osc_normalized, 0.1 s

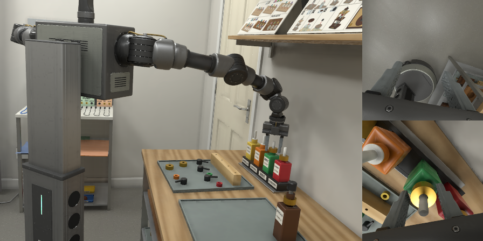R 530 -679 154, 0 0 -100, 15 -99 0, 46. L 427 484 234, 0 0 -100, 70 -72 0, 68. Base. Camera -993 -975 598, 87 44 -22, 47 -88 7

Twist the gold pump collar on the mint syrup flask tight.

[0.000, 0.000, 0.000, 0.000, 0.000, 0.179, 0.89, 0.000, 0.000, 0.000, 0.000, 0.000, 0.000, -0.23, 0.000, 0.000, 0.000]
